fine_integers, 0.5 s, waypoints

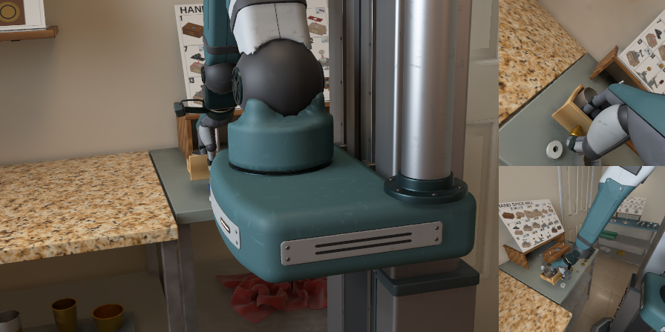R 96 -481 915, 0 0 -100, 4 -100 0, 24, tips 15 29 124, 20 67 125, 3 68 125. Base. Camera 256 767 1273, -19 -94 -28, -98 21 -5
9576,-48110,91508,31391,569,-40,2386,1530,2866,12405,2042,6732,12511,343,6773,12511,0,0,0

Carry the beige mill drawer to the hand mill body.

9323,-48160,91587,31360,551,-4,898,1759,5357,11457,2003,4967,11952,394,5837,12194,-10733,-123,246
